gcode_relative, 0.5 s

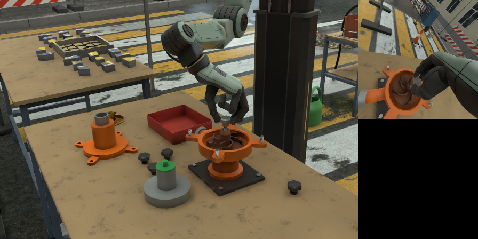R 628 229 967, 0 0 -100, -54 84 0, 26, tips 19 33 148, 30 78 150, 8 77 149, -13 52 67. Base. Camera 1483 852 1440, -66 -62 -41, -67 74 -5

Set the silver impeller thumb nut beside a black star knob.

G91 G1 X3.2 Y17.1 Z15.3 A0.0 B0.1 C-5.8 S10.9
